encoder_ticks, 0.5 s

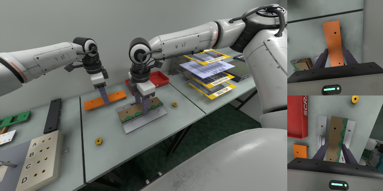R joints 114 39 -110 112 -74 80 -25, 412 -155 45, 0 0 -100, -100 -5 0, 59. L joints 100 -4 -103 46 -73 87 -40, 568 -11 32, 0 0 -100, 100 3 0, 59. Torso joints 230. Base. Camera 144 -36 403, 65 -32 -69, -44 -90 0
3350,2490,796,3318,1208,2955,1763,59,3182,2004,873,2573,1213,3036,1593,59,230,0,0,2048

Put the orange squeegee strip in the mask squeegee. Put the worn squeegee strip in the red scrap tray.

3389,2560,810,3303,1236,3015,1690,54,3200,2004,881,2572,1220,3054,1593,53,230,0,0,2048
